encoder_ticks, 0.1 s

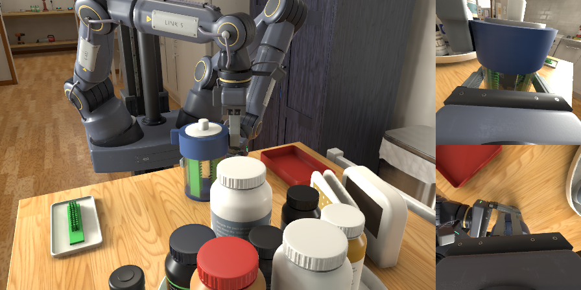R joints -28 52 12 60 -26 82 -18, 522 60 135, 0 0 -100, 88 -47 0, 11. L joints 7 47 8 125 128 57 -10, 492 -2 64, 61 -78 -12, -79 -61 1, 98. Torso joints 507. Base. Camera 1164 -245 443, -84 35 -41, 39 92 -2
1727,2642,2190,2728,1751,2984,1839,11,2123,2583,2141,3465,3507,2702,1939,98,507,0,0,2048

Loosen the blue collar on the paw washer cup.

1728,2643,2194,2731,1748,2983,1821,26,2121,2580,2140,3465,3508,2698,1938,88,507,0,0,2048
